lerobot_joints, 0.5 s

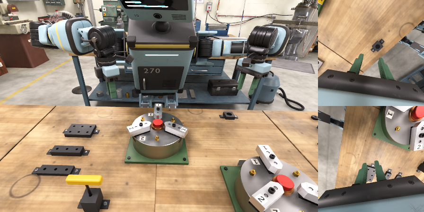R joints 144 49 -98 117 109 -92 128, 437 -213 169, 0 1 -100, 87 49 1, 22. L joints 134 71 -84 120 -76 104 -13, 410 345 170, 0 0 -100, -90 -44 0, 44. Torso joints 377. Base. Camera 1016 -58 480, -84 5 -54, 5 100 2
{"right_j1.pos": 143.9, "right_j2.pos": 49.3, "right_j3.pos": -98.1, "right_j4.pos": 116.8, "right_j5.pos": 109.1, "right_j6.pos": -92.1, "right_j7.pos": 127.6, "right_grip.pos": 20, "left_j1.pos": 133.6, "left_j2.pos": 71.0, "left_j3.pos": -84.0, "left_j4.pos": 120.0, "left_j5.pos": -75.9, "left_j6.pos": 104.3, "left_j7.pos": -12.7, "left_grip.pos": 40, "t1.pos": 377.1, "forward.pos": 0.0, "left.pos": 0.0, "turn_left.pos": 0.0}

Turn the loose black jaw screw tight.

{"right_j1.pos": 144.5, "right_j2.pos": 68.9, "right_j3.pos": -95.7, "right_j4.pos": 119.1, "right_j5.pos": 107.0, "right_j6.pos": -101.3, "right_j7.pos": 89.4, "right_grip.pos": 20, "left_j1.pos": 133.6, "left_j2.pos": 71.0, "left_j3.pos": -84.0, "left_j4.pos": 119.9, "left_j5.pos": -76.0, "left_j6.pos": 104.4, "left_j7.pos": -12.8, "left_grip.pos": 40, "t1.pos": 377.2, "forward.pos": -0.1, "left.pos": 0.2, "turn_left.pos": 0.0}
